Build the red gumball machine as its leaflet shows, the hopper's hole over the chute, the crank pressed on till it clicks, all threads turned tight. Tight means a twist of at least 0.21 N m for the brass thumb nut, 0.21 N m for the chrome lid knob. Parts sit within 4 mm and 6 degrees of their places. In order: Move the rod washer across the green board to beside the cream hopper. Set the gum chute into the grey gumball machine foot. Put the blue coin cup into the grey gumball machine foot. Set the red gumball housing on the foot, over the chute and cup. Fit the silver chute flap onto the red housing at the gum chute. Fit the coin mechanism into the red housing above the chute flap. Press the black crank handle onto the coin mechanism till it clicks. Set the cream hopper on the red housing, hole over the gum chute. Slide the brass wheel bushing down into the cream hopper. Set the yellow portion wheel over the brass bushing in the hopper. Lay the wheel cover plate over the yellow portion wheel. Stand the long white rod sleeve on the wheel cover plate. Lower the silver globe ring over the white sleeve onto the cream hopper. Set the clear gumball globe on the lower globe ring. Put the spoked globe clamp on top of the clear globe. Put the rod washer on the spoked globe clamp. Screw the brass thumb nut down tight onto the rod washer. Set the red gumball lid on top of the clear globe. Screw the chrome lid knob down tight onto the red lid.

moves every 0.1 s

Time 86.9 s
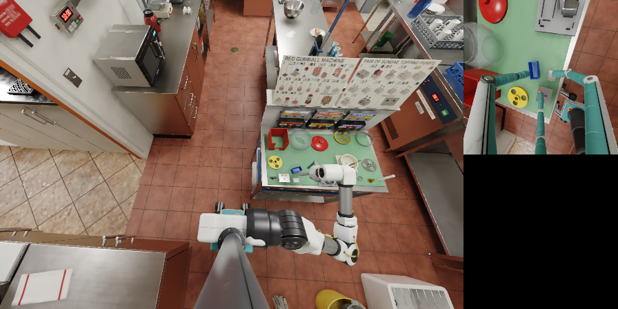C566 R623740327511595529466531411056t500466700i530517699m470517699e627704224

Re472539514
hold
hold
hold
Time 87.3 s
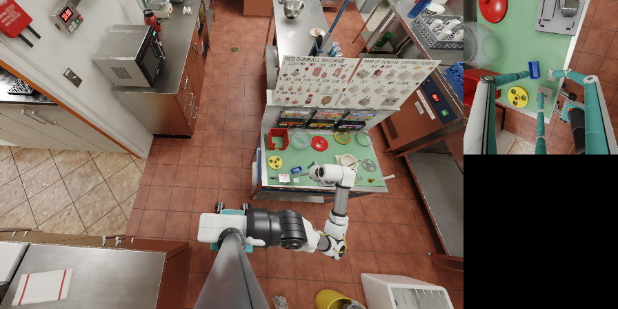C566 R623741327511595528466530411056t500466700i530517699m470517699e620714228

hold
R494498506495487493500e525472502
R488499512491474486500e546442510
R484500517487464481500e555427523
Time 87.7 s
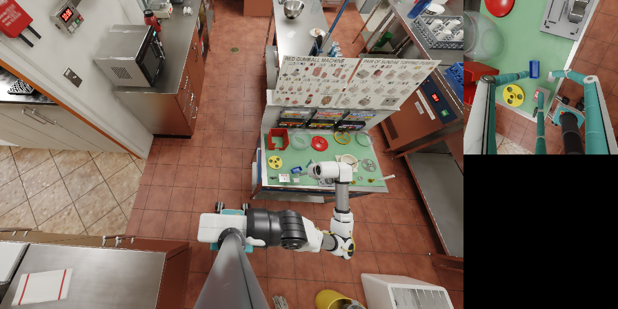C565 R621740329515596525484527405056t500466700i530517699m470517699e626707230

R483502518485460480500e546431534
R484503517484459482500e534441542
R485504516483458483500e525451543
R487505514483458485500e515466539
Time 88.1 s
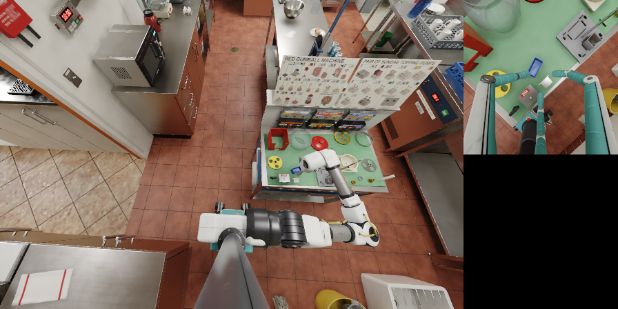C566 R617742334526595517533508406056t500466700i530517699m470517699e640686243

R489507512483457487500e506484533
R491509510482457489500
R492511509482457491500
R494513508483457492500
